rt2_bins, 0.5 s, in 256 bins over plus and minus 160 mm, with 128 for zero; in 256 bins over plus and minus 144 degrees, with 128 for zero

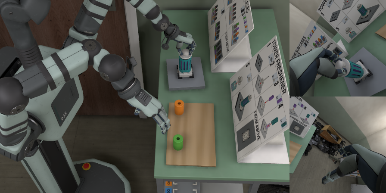R 471 -58 1289, 0 0 -100, 99 -15 0, 81, tips 13 -10 103, 18 89 104, 3 90 105, -11 90 102. L 402 496 1009, 1 2 -100, -87 -48 -2, 23, tips 13 -22 104, 17 -57 105, 4 -59 105, -11 -52 102. Base. Camera 733 -627 2165, -28 57 -78, 93 36 -7

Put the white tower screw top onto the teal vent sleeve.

0 128 128 128 128 128 128 0 128 128 128 128 128 128 128 128 128 128 128 128 126 128 128 128 128 80 229 128 128 128 128 128 128 128 128 128 128 128 128 128 128 128
